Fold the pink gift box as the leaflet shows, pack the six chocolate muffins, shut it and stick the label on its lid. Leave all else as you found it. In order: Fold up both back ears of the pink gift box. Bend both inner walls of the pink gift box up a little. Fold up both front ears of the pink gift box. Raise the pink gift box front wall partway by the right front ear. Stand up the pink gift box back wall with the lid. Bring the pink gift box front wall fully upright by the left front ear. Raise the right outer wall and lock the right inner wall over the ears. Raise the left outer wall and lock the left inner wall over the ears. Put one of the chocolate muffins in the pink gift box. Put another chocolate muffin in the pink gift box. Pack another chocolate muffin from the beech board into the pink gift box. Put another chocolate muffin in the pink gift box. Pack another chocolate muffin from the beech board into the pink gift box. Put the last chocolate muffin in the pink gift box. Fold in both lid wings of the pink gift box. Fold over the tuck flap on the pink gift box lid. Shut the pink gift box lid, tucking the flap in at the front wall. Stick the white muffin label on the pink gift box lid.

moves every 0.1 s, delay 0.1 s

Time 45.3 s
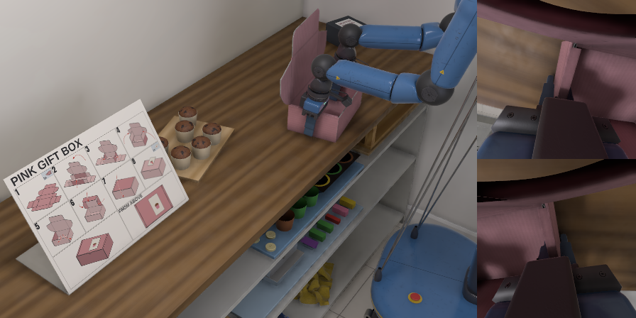C537 R578785705489599506544499590018e664718696 L552785653490599505545501589014e625719607

hold
hold
R500500500500500500512 L500500500500500500516
hold
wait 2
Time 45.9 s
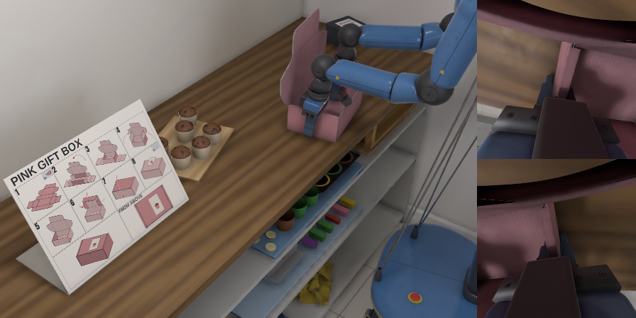C537 R578785705489599506544499590018e664718696 L552785653490599505546500589027e625719607

hold
hold
R501490500501500503500 L501492500502499504500
R505472499 L504477498503499504500
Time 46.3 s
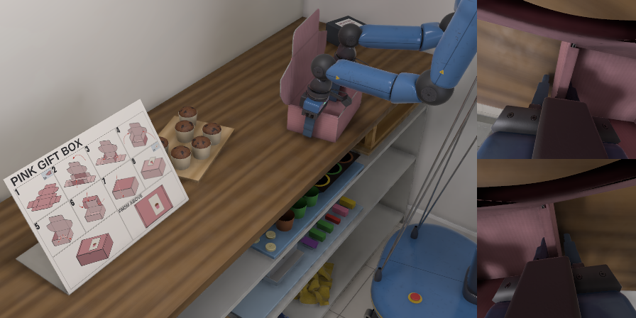C537 R578784705488599506544499590030e664718696 L552785653489599505545500589030e625719607

R508456497 L506460497502500502500
R506448497 L506446497
R507452507500500500500 L508448486500496500500
R510464525 L512465467499488500500
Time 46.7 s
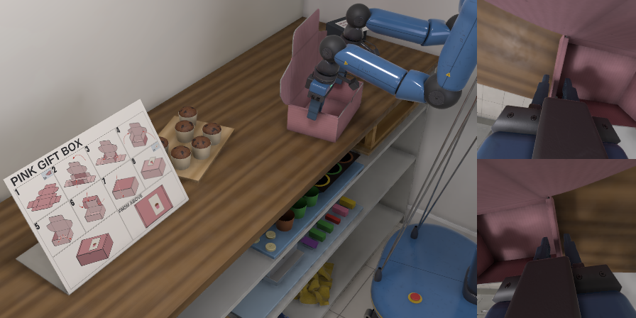C537 R581763705486599507544500590030e668719696 L555763649485599508543499590030e630720604

R514476541 L516481451499482500500
R516484549 L519491442500479500500
R517488552500501500500 L521495437500477500500
R517490554 L522496436500476500500
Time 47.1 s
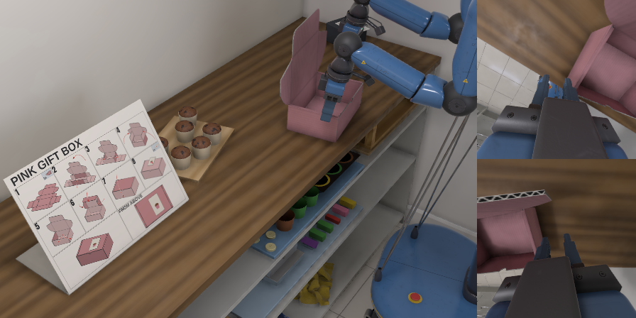C537 R587755722486599507545500590030e669719698 L561758629484599504518499598030e639721598

R513493542 L521496437499476500500
R505497520 L521496437499476500500
R500499505 L516498452499482500500
L508500476499491500500
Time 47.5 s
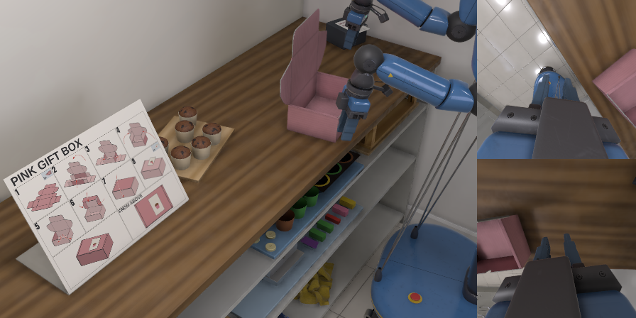C537 R592752736486599507545501589030e670719702 L570756601483599498482499598030e656720595

hold
hold
hold
hold
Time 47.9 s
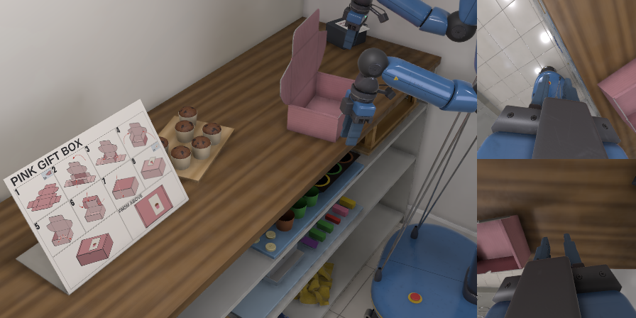C537 R591752736486599507545500589030e670719702 L570756599483599497480500598030e657720595

hold
R501500499 L501499499
R502500499 L502498498
hold
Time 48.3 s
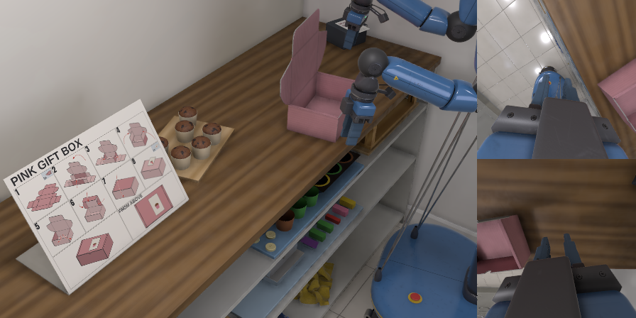C537 R592753736486599507545500589030e670719702 L571756599483599497480500598030e657720595

hold
R500500500
hold
B500503496
L500500500 B499509486
B497517474
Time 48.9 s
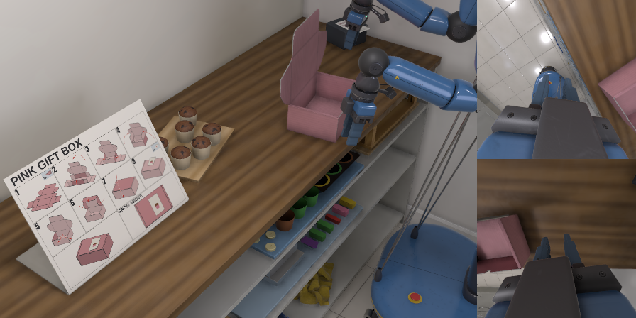C537 R593753736486599507546500589030e671719701 L570755599483598497480500598030e656720594

B496526462
B496534452
B496539443
B495544435
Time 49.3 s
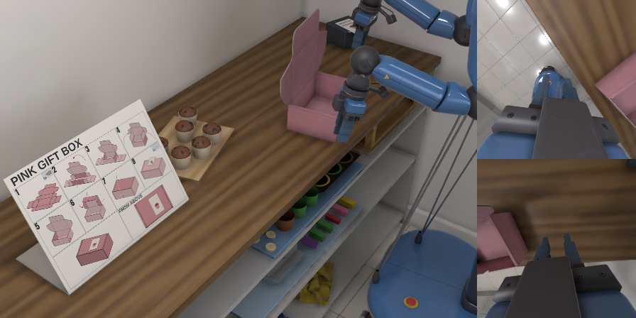C537 R602753735487599509557501582030e675719689 L563755602483598499493500600030e646720585

B495547429
B495549426
B496550425
B496550426
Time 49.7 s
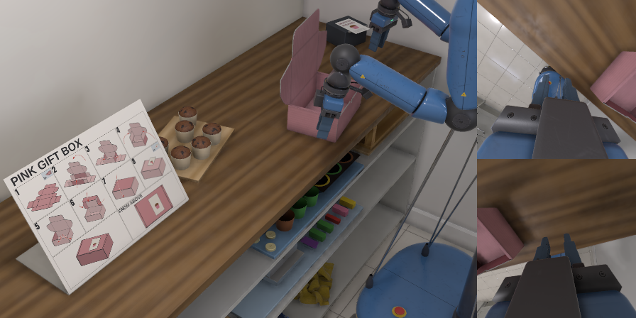C537 R616752731489599511571500570030e679719674 L552755608483598502512500599030e633720577

B496548429
B495544434
B495539441
B496534449
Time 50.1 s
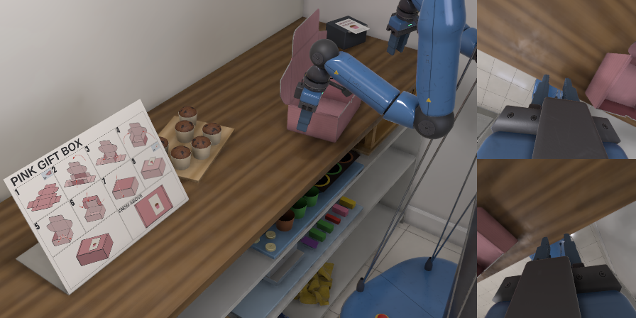C537 R631752723492599514586500551030e678719650 L539756618484599506535500594030e609720569

B497527459
B498519470
B498511482
hold
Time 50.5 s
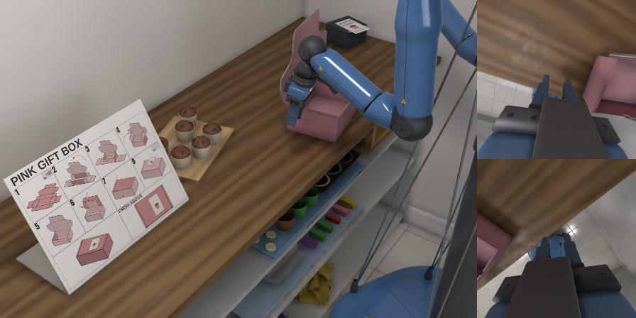C537 R637752718493599514591500541030e677719642 L535756625485599508546500589030e599720568

hold
B500500500
R501502500 L501501500
R499505500e500505500 L499505500e500505500
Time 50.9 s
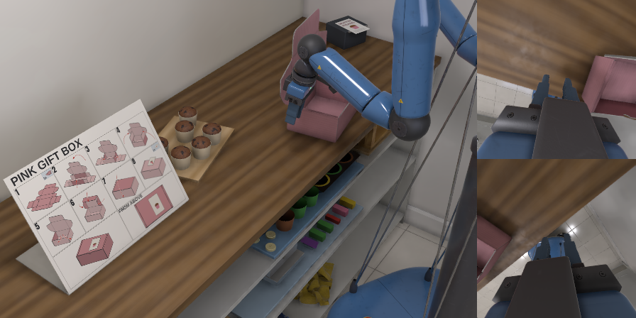C537 R638753718493599514592500540030e677719642 L535755625485599508546500589030e600720568

R498506499e500508500 L498507499e500508500
L499504500
hold
hold
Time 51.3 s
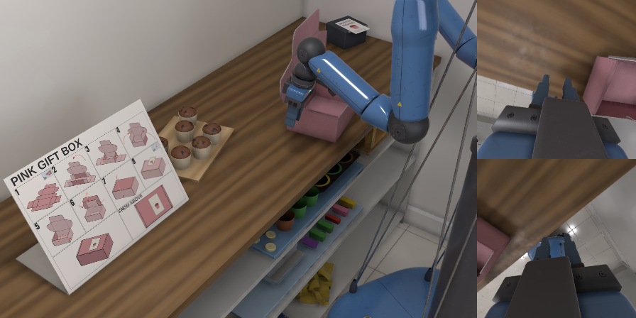C537 R638755718494599514592500540030e677721642 L534758625485599508546500589030e599722568

hold
R501500500
L496500497500500500537
L477500488
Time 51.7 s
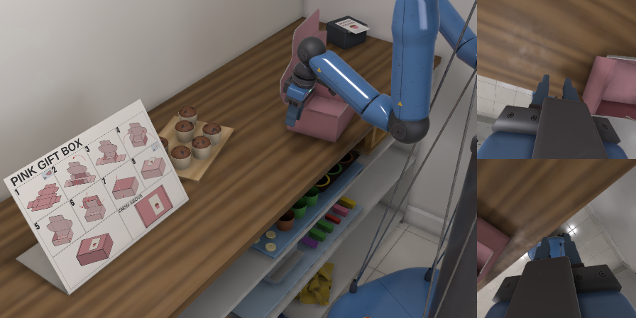C537 R638755718493599514592500540030e677721642 L535757625485599508546500589030e599722568

L456501482
L447503496501501501500
L445504516502503503500
L446505529502503504500
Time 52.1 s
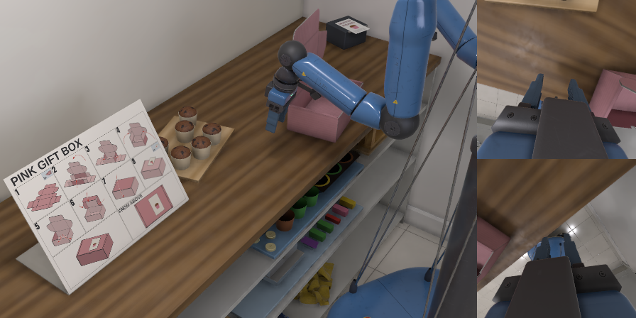C537 R638754718493599514592500540030e677721642 L519758622485598509547499588058e593723575

L448506535502503504500
L450505537502503505500
L450505536502503505500
L450505536502503504500
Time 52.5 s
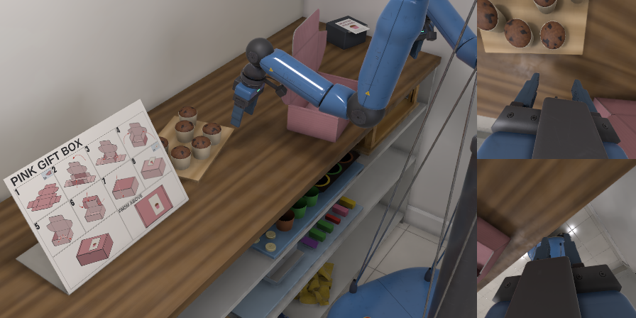C537 R638755718493599514592500540030e677721642 L496761636479597513551500586067e574721587

L449505537503503504500
L449505537503503504500
L450505536502503504500
L451505536502503504500
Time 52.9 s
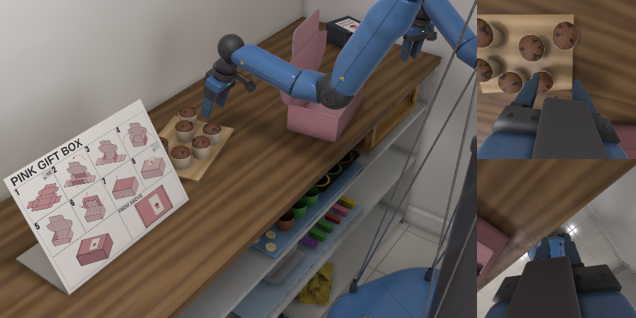C537 R638755718493599514592500540030e677721642 L471764654475595517555500583067e551711602

L454504534503503504500
L471502522
L491500508
hold
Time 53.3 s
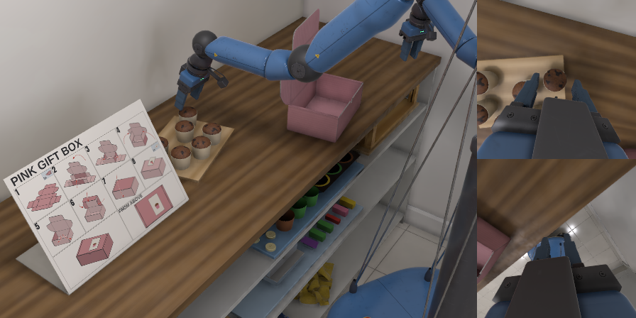C537 R638755718493599514592500540030e677721642 L456766665472594520558500581067e539702610

hold
L501499500500500501500
hold
L499504500
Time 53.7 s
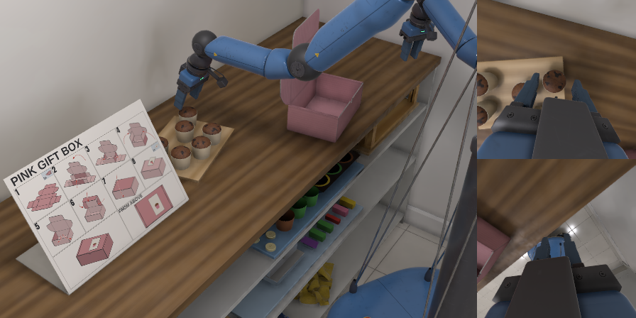C537 R638755718493599514592500540030e677721642 L456765665471593521558500581067e540702610

L499511499
L500518498500500500497
L500523498
L500523499
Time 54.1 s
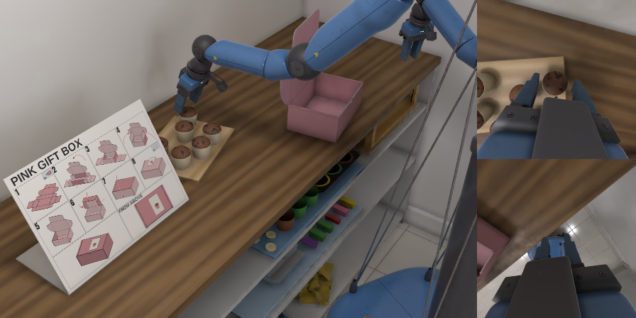C537 R638755718493599514592500540030e677721642 L456771665471593521558500581066e539701610

L500518500500500500497
L500511501
L500505500500500500497
hold
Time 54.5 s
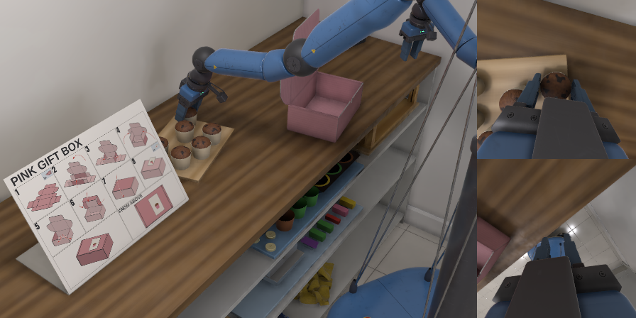C537 R638755718493599514592500540030e677721642 L456778665471593521558500581059e537699612

hold
L501500500500500500497
hold
L500500500
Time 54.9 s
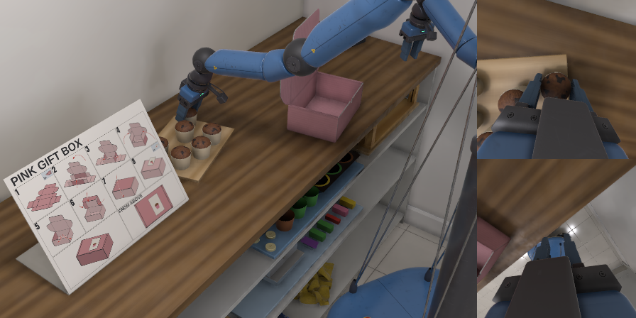C537 R638755718493599514592500540030e677721642 L456778665471593521558500581056e537699611

hold
L500500500500500500497
L500500500500500500496
hold
hold
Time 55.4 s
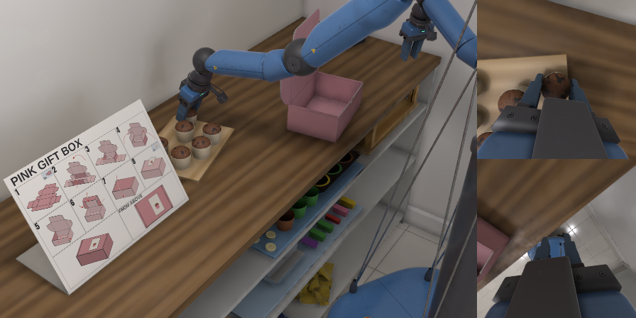C537 R638755718493599514592500540030e677721642 L456778665471593521558500581053e537699611

hold
hold
L500500500500500500497
L500500500500500500496
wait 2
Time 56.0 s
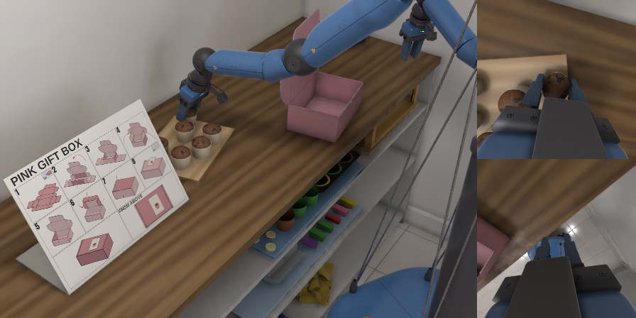C537 R638755718493599514592500540030e677721642 L456778665471593521558500581050e537699611

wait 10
L500497500
L500491500
L500481500
L501471499
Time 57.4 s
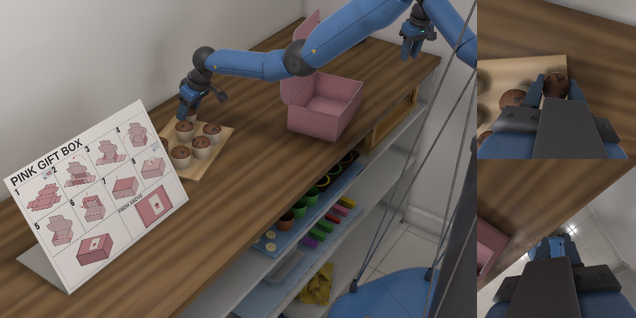C537 R638755718493599514592500540030e677721642 L456777665471593521558500581049e538700611

L505457497
L513451492
L531466483
L548486474499500499500
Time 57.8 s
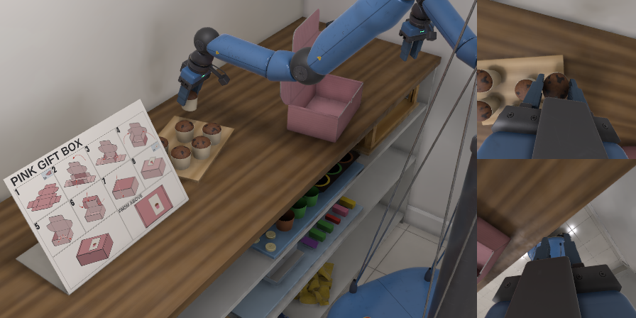C537 R638755718493599514592500540030e677721642 L460757663470593521558500581049e547708605

L556496469499501498500
L556497469
L556498469
L555498469499500499500
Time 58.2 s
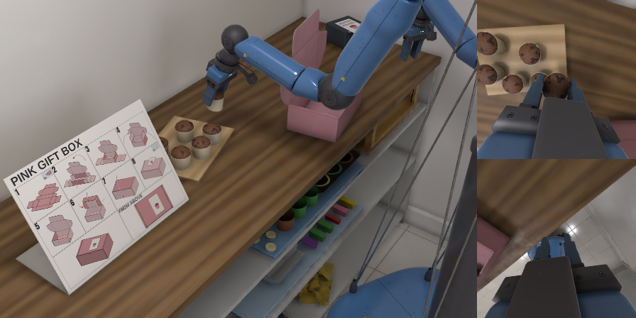C537 R638755718493599514592500540030e677721642 L483755649472594520559500581049e567719592

L555498469
L556498469499501498500
L556498469
L556498470
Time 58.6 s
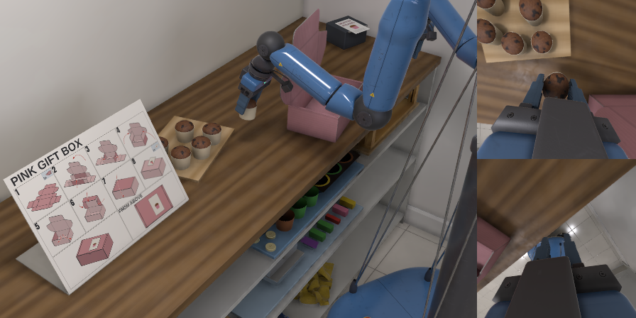C537 R638755718493599514592500540030e677721642 L507754635473594519559500581049e588723578

L558498478499501499500
L558498490499501498500
L551499514499501498500
L542501538
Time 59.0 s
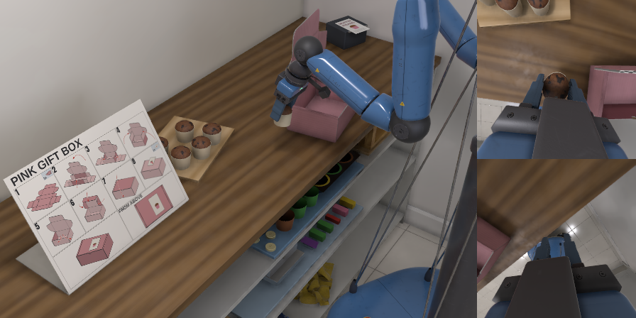C537 R638754718493599514592500540030e677721642 L529752627475595519560500580049e602721567

L534502552499500498500
L529501557499501498500
L527501558
L528501558
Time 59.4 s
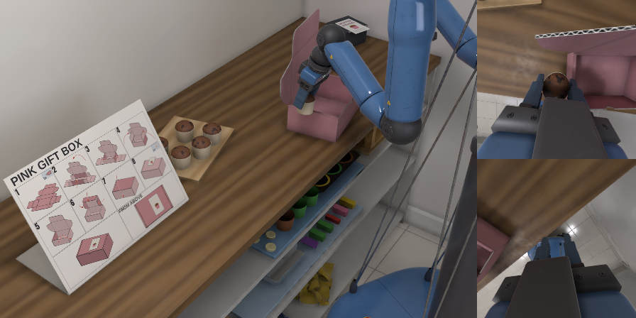C537 R638755718494599514592500540030e677721642 L547752649476596517561501579049e591723573

L528500559500501498500
L525501559
L515507560
L504512557
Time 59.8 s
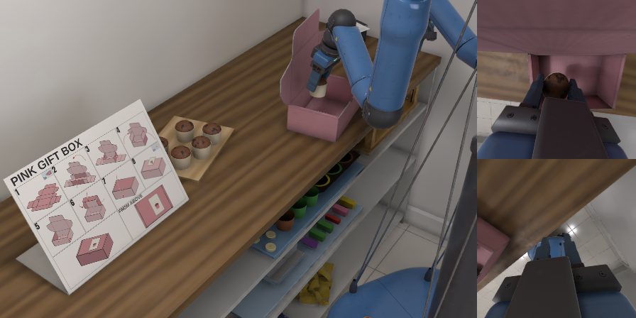C537 R638754718493599514592500540030e677721642 L558753674478596517561501579049e586722593

L499508536
L499503513
L500500502
hold
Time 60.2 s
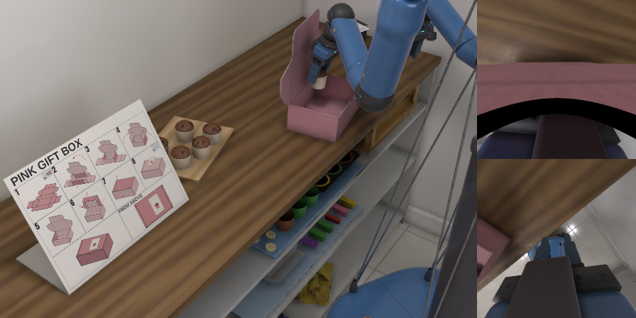C537 R638755718493599514592500540030e677721642 L558756687478596517561500579049e585720601

hold
hold
L499516500
L499532500
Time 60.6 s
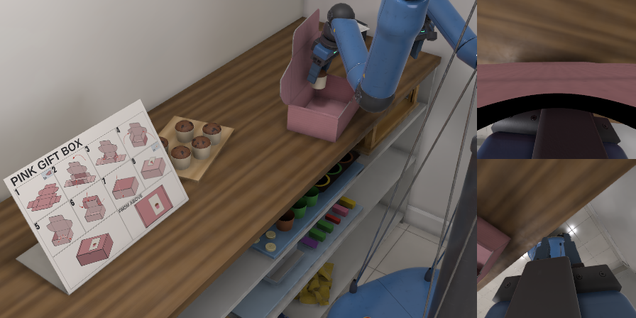C537 R638755718493599514592500540030e677721642 L558757687478596518562500579049e585720600

L499542499
L500544499
L501537499
L501526500500500500516
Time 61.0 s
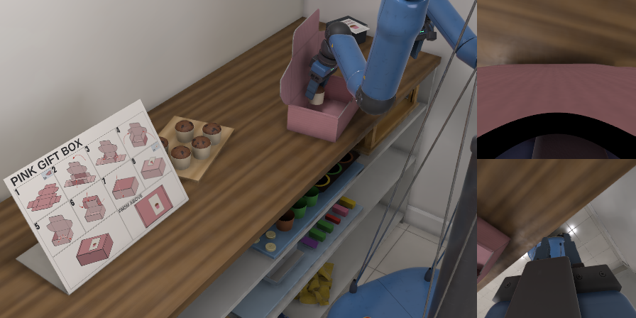C537 R638755718493599514592500540030e677721642 L558775687478596517561500579049e585721598

L500513500
hold
hold
hold
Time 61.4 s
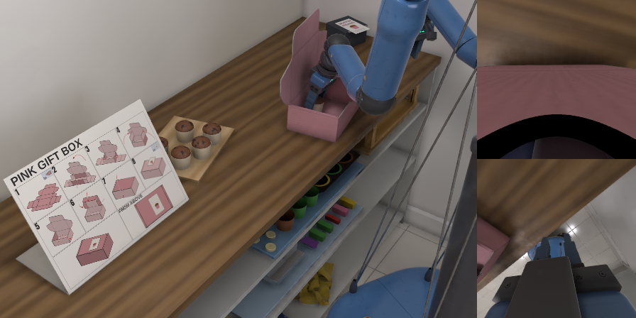C537 R638755718493599514592500540030e677721642 L558780687478596517561500579056e585721598

hold
L500500500
hold
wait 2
L500486500
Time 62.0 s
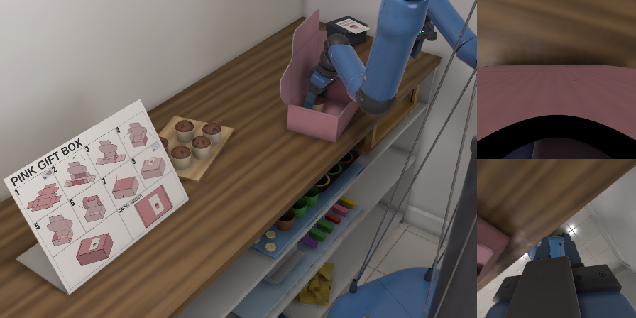C537 R638755718493599514592500540030e677721642 L558780687478596517561500579065e585721598

L500470500
L500455500
L501448495500500500503
L501464472
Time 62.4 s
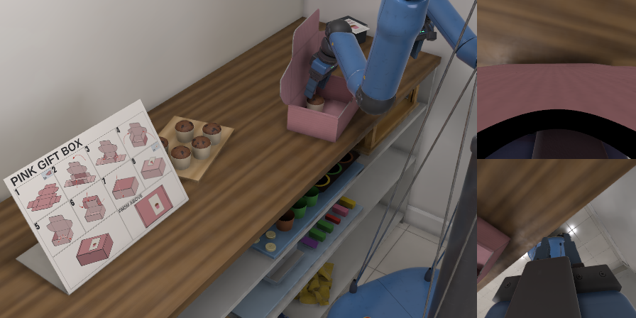C537 R638755718493599514592500540030e677721642 L558762686478596517562500579065e585721599

L499486448499503500500
L489497437498508499500
L479500437497513499500
L474501439497515499500
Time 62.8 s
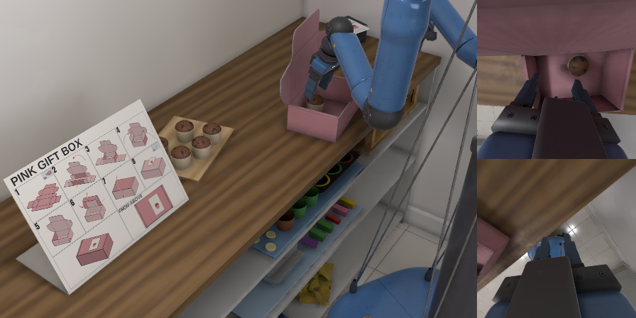C537 R638754718493599514592500540030e677721642 L553759662481597518570501571068e588723578

L472501440497516499500
L470501442497516499500
L467502445496516499500
L458503454496517499500
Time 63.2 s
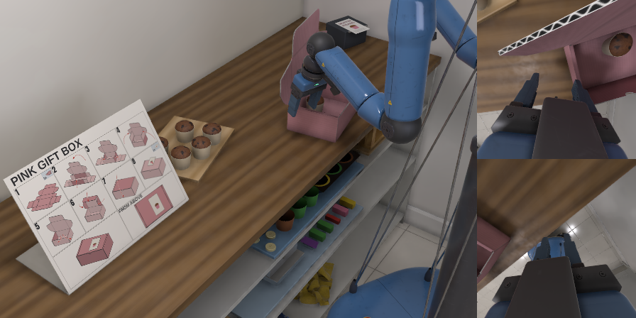C537 R638755718493599514592500540030e677721642 L541759640487597518584501555068e595722568

L448504465497517500500
L440506478497517500500
L435507488496516499500
L433507493496516499500
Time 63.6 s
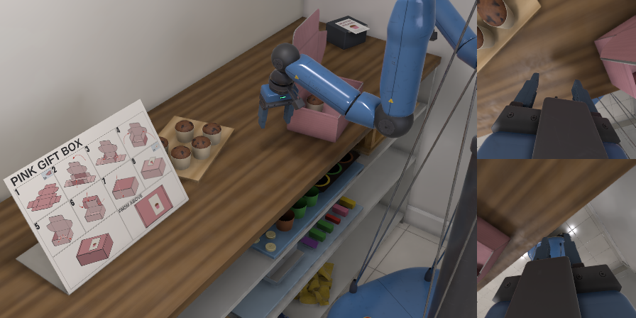C537 R638755718493599514592500540030e677721642 L515761627494598516596501529068e586723579

L433506494497516500500
L435506494497515500500
L435505493497515499500
L434505493497516499500
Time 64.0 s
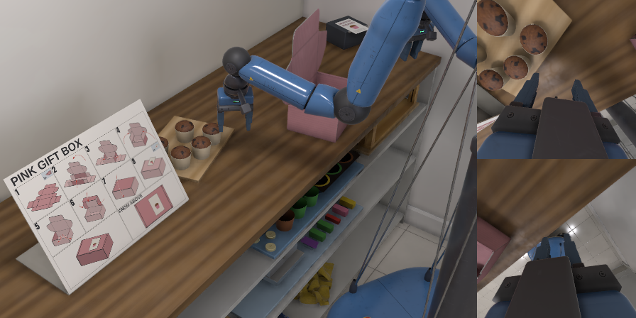C537 R638755718493599514592500540030e677721642 L490764625498599514600501508068e568720587

L438505494497515500500
L461503496498509501500
L486500498
hold
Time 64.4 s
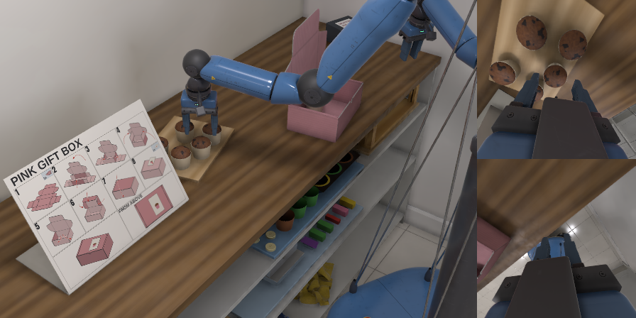C537 R638755718494599514592500540030e677721642 L469766624501599511600500491068e545711592

hold
hold
hold
hold
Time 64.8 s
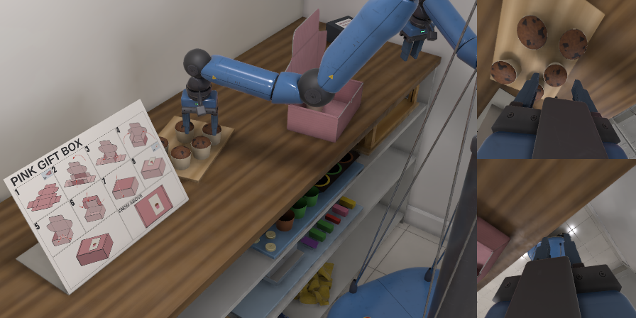C537 R639755718493599514592500540030e677721642 L470765623500599511600500491068e545711592

L499501501
hold
L500500500
hold
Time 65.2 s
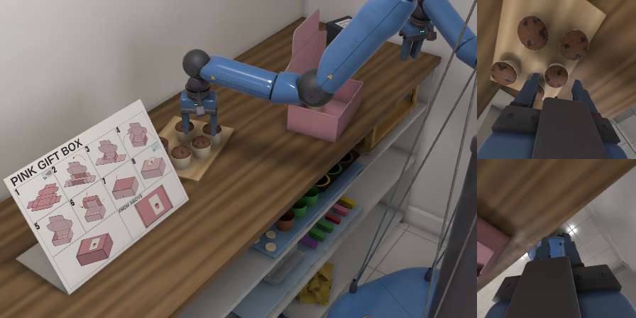C537 R638755718493599514592500540030e677721642 L469766624501599511600500491068e545711592

hold
L500507499
L500516499500500500497
L500522499
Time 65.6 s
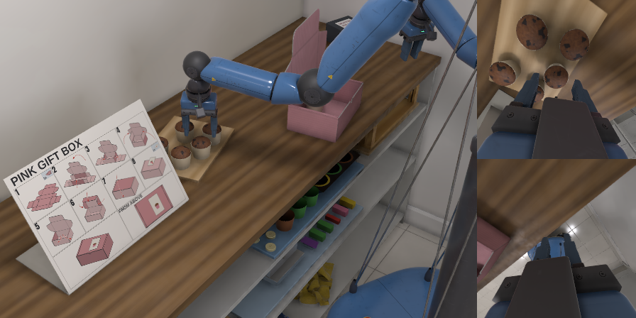C537 R638755718493599514592500540030e677721642 L469768624501599511600500491068e545711592

L500524499
L500520500
L500514500500500500497
L500507500
